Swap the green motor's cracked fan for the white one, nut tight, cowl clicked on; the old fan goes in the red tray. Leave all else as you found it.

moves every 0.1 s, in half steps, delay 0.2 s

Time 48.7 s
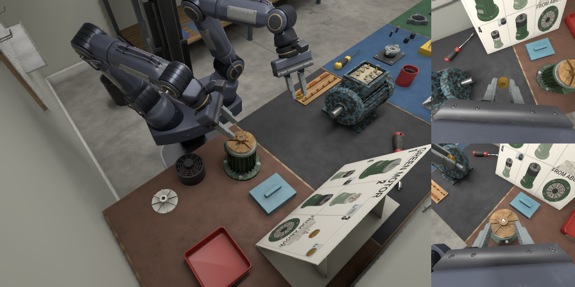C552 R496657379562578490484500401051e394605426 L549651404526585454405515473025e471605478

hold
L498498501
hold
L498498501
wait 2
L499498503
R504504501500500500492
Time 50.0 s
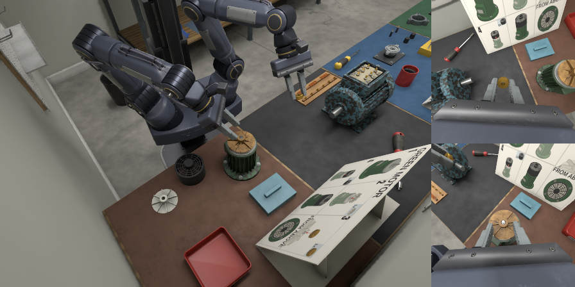C552 R499661379562578490484500401043e397606423 L548651404526585454405515473025e470605478

R513518500
R506508500
R501500502
hold
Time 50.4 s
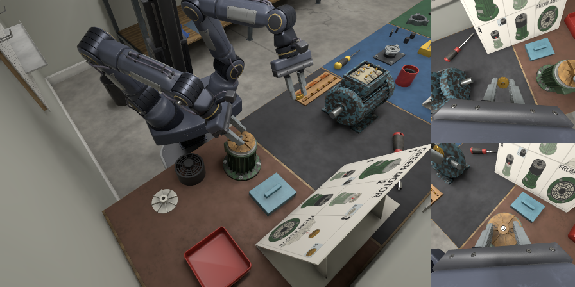C552 R503666378562578490484500401043e400606421 L549651404526585454405515473025e470605478

R499498503500500500460
R499498503500500500460
R499498503500500500460
hold
R499498503500500500460
hold
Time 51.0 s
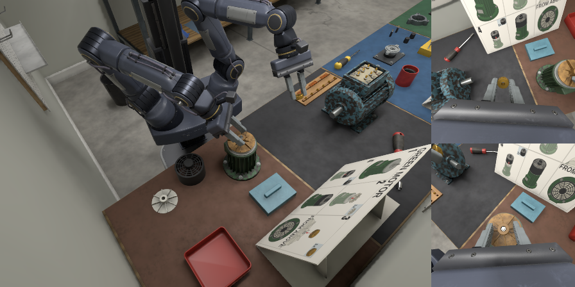C552 R503666378562578490484500401041e400606421 L548651404526585454405515473025e470605478

hold
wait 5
R501478502
R499456498
R495436487500502500500
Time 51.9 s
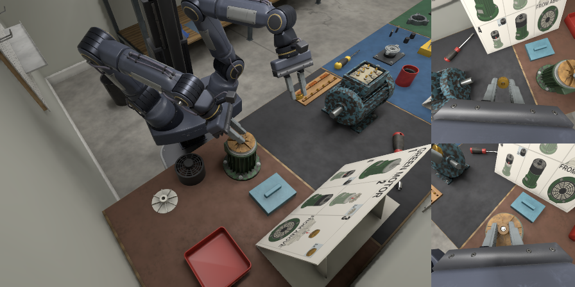C552 R503666378561578490484500401025e400606422 L548651404526585454405515473025e470605478

R491434469500506500500
R485454435498514501500
R477482406498520501500
R473498393500522500500
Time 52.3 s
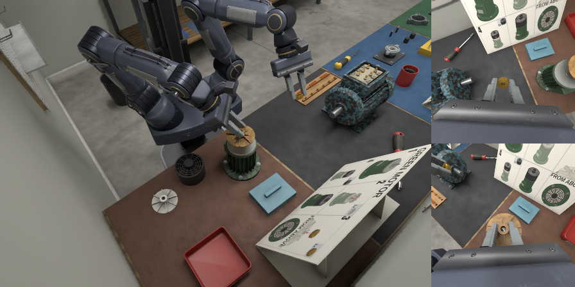C552 R502653373561578489481500402025e401606421 L548651404526585454405515473025e470605478

R472502391500522500500
R472506391499524498500
R472510391497526499500
R473518393498524501500
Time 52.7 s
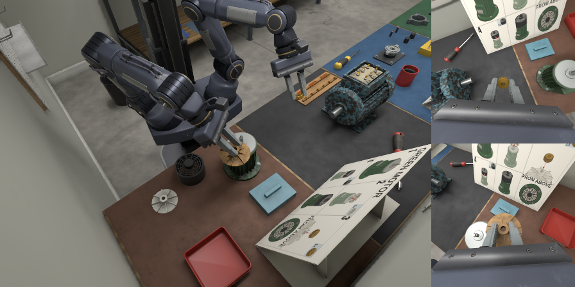C552 R496653351558579479466501406025e405609415 L548651404526585454405515473025e470605478

R473526393498524501500
R475536399500524500500
R473540401500524500500
R474546403499524498500
